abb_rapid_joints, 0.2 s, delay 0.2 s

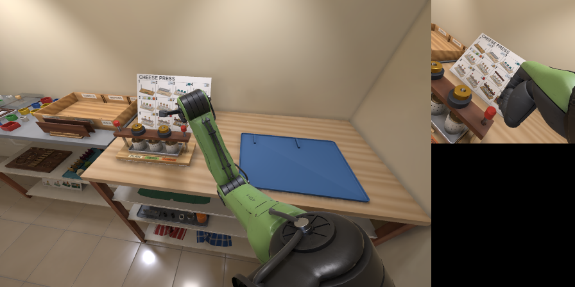R joints 41 17 113 -98 24, 626 -285 1082, 38 -4 -93, 83 -42 36, 0, tips 21 44 81, 18 46 124, 6 43 74, -10 41 66. Torso joints 667. Base. Head -38 41. Camera 119 -53 1430, 59 -46 -66, -61 -79 0
MoveAbsJ [41.0,17.3,113.3,-98.0,23.5], vmax, fine, tool0;
g_MoveTo 0.0;
Set_thumb [21.4,43.6,80.7];
Set_index [17.6,46.1,123.9];
Set_middle [6.0,43.5,74.2];
Set_ring [-10.4,40.5,66.1];
Set_torso [667.1];
Set_base [0.0,0.0,0.0];
Set_head [-37.9,41.3];

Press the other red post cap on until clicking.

MoveAbsJ [46.7,17.5,121.1,-111.3,22.2], vmax, fine, tool0;
Set_thumb [21.6,44.2,81.3];
Set_index [17.8,46.3,123.6];
Set_middle [6.0,43.5,74.1];
Set_ring [-10.4,40.4,66.7];
Set_base [-0.2,0.0,0.0];
Set_head [-37.7,41.3];
